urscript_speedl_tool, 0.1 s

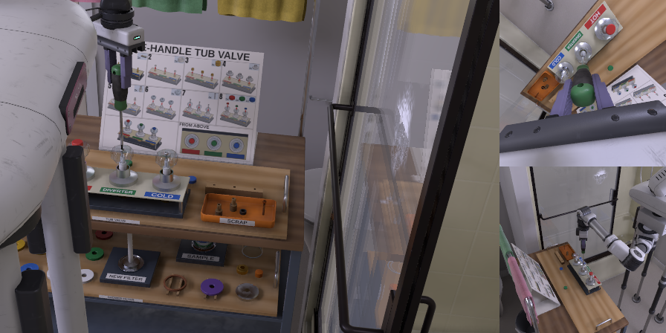R -241 540 1214, 0 100 -1, -80 0 60, 31. Base. Camera 1700, 3 52 85, 100 -7 0

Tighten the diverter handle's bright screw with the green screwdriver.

speedl(in_tool([0.000, 0.000, 0.000, 0.00, 0.00, 0.00]), a=5)
rq_move(206)
set_base([0.000, 0.000, 0.00])
